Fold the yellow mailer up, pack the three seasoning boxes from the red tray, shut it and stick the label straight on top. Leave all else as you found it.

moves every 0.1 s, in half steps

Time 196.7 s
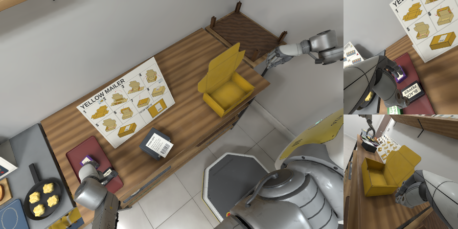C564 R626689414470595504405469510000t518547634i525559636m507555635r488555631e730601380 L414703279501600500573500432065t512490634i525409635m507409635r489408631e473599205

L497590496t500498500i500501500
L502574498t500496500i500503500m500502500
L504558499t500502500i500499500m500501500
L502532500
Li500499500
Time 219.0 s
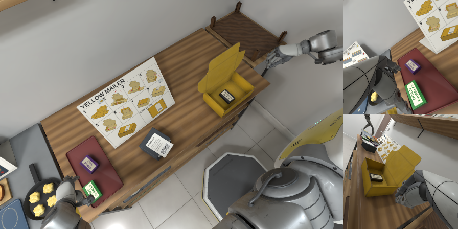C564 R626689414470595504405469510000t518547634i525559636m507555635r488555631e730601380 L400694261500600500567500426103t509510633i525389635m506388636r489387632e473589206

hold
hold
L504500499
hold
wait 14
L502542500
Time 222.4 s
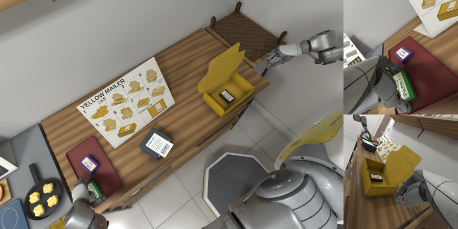C564 R626689414470595504405469510000t518547634i525559636m507555635r488555631e730601380 L400721261500600500567500426092t510501634i524390636m506395636r489395632e473613209

Lm500504500r500504500
Lm500504500r500504500
Lm500505500r500504500
Lm500505500r500505500
Lt500498501m500499500r500499500
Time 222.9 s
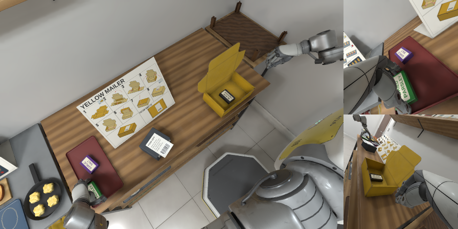C564 R626689414470595504405469510000t518547634i525559636m507555635r488555631e730601380 L400721261500600500567500426094t509505633i524389635m506401636r489401631e473613209

Lt500489502i500503501m500500499
Lt501479502i500508502m500503500
Lt501476501i500511503m500508500r500503500
Lt500481500m500510500r500505500
Lt499483500m500512499r500507501
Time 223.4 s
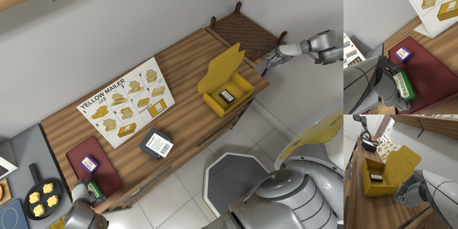C564 R626689414470595504405469510000t518547634i525559636m507555635r488555631e730601380 L400720261500600500567500426085t511498635i525395637m506398635r489398631e473613209

Lt499483500
Lt499482500
Lt499481501m500510500r500505500
Lt499481501
Lt499481501
Lt499481501
Lt498481500
Lt498481500
Lt498481500i500504501
Lt498481500
Lt498481501
Lt498481501
Lt497481501
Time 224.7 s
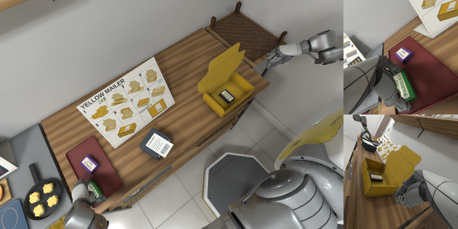C564 R626689414470595504405469510000t518547634i525559636m507555635r488555631e730601380 L400720261500600500567500426085t510499635i525396637m506399635r489399631e473613209

Lt497481500r501505500
Lt497481500
Lt497481500
Lt497481500
Lt497481500
Lt497481500
Lt497481500
Lt496481500i500503501
Lt496481500
Lt496481500
Lt496481500
Lt496481500
Lt496481500
Lt496481500
Lt496481500
Lt496481500
Lt496481500
Lt496481500
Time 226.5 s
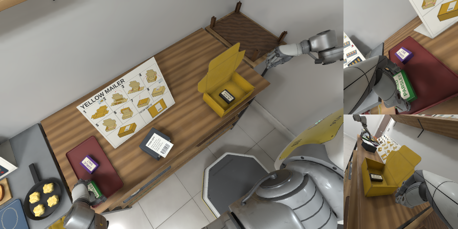C564 R626689414470595504405469510000t518547634i525559636m507555635r488555631e730601380 L400720261500600500567500426085t510499634i525396637m506399635r489399631e473613209

L504472499t496481500
L507432503t495481500
L520410513t495481500m501509499
L541416523t496480500m501510500r500506501
L563432536t495480500
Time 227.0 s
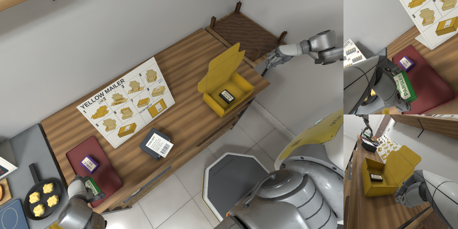C564 R626689414470595504405469510000t518547634i525559636m507555635r488555631e730601380 L405704265499600500567501426085t510500634i525397638m507399636r489400632e473599204

L579446547t495480500
L591458556t495480500r500504500
L595466559500502498500t495480500e508468488
L593474559t495480500e500476502
L592480561t495480500
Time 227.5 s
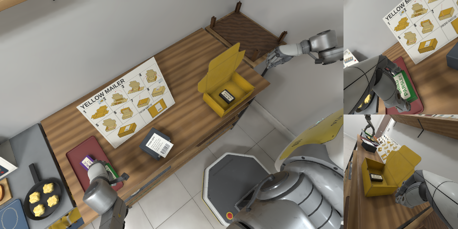C564 R626689414470595504405469510000t518547634i525559636m507555635r488555631e730601380 L429695280499600500567500426085t510500634i525397638m507400636r489399631e476590199

L591486559t495480500r500505500
L590486562t495480500
L590490564502504500500t495480500
L590490566t495480500
L592492565t495480500
